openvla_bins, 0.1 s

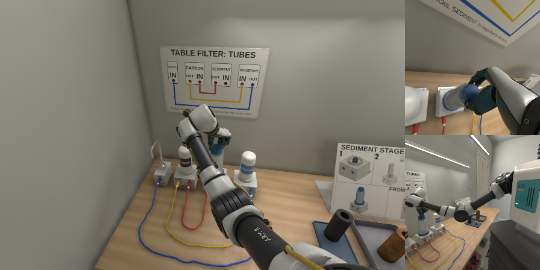R 60 56 821, -1 83 55, 68 -40 62, 36, tips 14 21 124, 24 72 125, 5 72 125, -10 41 56, -22 41 51. Base. Head -36 33. Camera 725, 0 -84 -55

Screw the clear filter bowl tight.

128 128 128 128 154 145 56 128 127 129 128 129 129 129 129 129 128 128 128 128 128 128 128 128 128 128 128
